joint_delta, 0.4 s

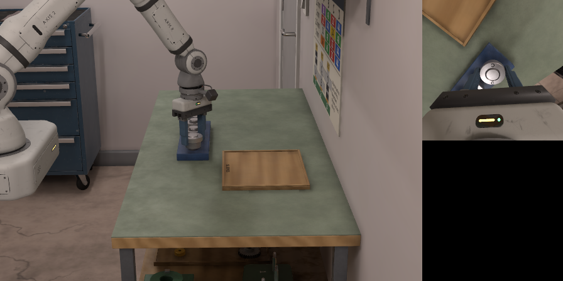R joints -32 44 102 0 35 75, 524 287 55, 0 0 -100, -69 -72 0, 54. Torso joints 589. Base. Camera 623 -1590 703, -2 94 -33, 100 2 -2

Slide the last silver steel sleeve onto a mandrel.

R500511498500492499510 B500500500
